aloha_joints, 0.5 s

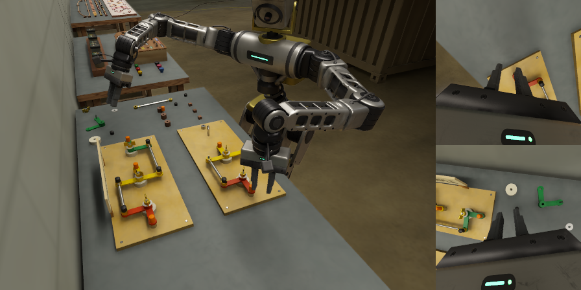R joints 114 60 -111 95 -96 67 40, 555 -333 1003, 47 -3 -88, -6 -100 0, 22. L joints 87 49 -76 78 -95 101 50, 521 319 966, 1 0 -100, 38 -92 0, 28. Torso joints 374. Base. Camera 1009 621 1496, -60 -56 -58, -68 74 -1
[1.519, 0.856, -1.329, 1.355, -1.651, 1.754, 0.879, 0.25, 1.981, 1.040, -1.930, 1.659, -1.678, 1.166, 0.705, 0.20, 0.374, 0.000, 0.000, 0.000]

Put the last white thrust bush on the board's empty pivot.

[1.519, 0.855, -1.329, 1.352, -1.652, 1.754, 0.878, 0.25, 1.905, 1.006, -1.941, 1.597, -1.707, 1.093, 0.705, 0.53, 0.374, 0.001, 0.000, 0.000]
